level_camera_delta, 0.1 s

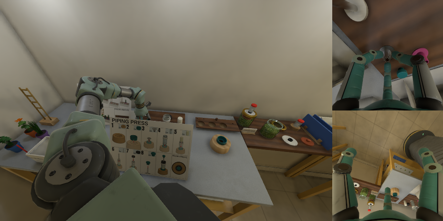R 612 329 -96, 0 100 0, -98 0 21, 142, tips 0 -82 147, 71 41 147, -71 41 147. L -172 626 610, 0 100 0, 100 0 -10, 25, tips 0 20 147, 18 -10 147, -18 -11 146. Base. Head 44 40. Camera 673, 0 65 76, 100 0 0

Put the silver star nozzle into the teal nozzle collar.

R500500500i500500500 L500512500500500500492t500495500i496502500m504502500 B500500500
